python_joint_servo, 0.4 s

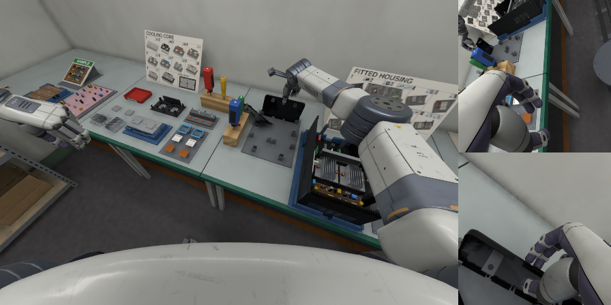R joints 81 21 -89 38 59 -55 49, 803 -281 121, 0 0 -100, 93 -37 0, 17, tips 15 31 124, 23 64 125, 6 62 125, -10 40 66, -21 39 60. L joints 105 91 -94 100 127 -90 -73, 390 430 277, 0 0 -100, -8 100 0, 30, tips 15 -24 124, 23 -69 125, 7 -69 125, -10 -40 66, -22 -39 60. Torso joints 676. Base. Head 0 54. Camera 123 0 612, 58 0 -81, 0 -100 0
right.servo_j([1.414, 0.368, -1.547, 0.659, 1.027, -0.959, 0.858])
right.gripper.move(0.017)
right.move_thumb(0.015, 0.031, 0.124)
right.move_index(0.023, 0.064, 0.125)
right.move_middle(0.006, 0.062, 0.125)
right.move_ring(-0.010, 0.040, 0.066)
right.move_little(-0.021, 0.039, 0.060)
left.servo_j([1.829, 1.592, -1.641, 1.750, 2.221, -1.575, -1.265])
left.gripper.move(0.030)
left.move_thumb(0.015, -0.024, 0.124)
left.move_index(0.023, -0.069, 0.125)
left.move_middle(0.007, -0.069, 0.125)
left.move_ring(-0.010, -0.040, 0.066)
left.move_little(-0.022, -0.039, 0.060)
torso.move(0.676)
base.move(0.000, 0.000, 0.000)
head.move(0.001, 0.949)

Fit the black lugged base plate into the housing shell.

right.gripper.move(0.004)
right.move_thumb(0.015, 0.037, 0.124)
right.move_index(0.023, 0.057, 0.125)
right.move_middle(0.006, 0.054, 0.125)
right.move_ring(-0.010, 0.040, 0.065)
left.move_thumb(0.015, -0.024, 0.125)
left.move_little(-0.021, -0.039, 0.060)
head.move(0.001, 0.948)
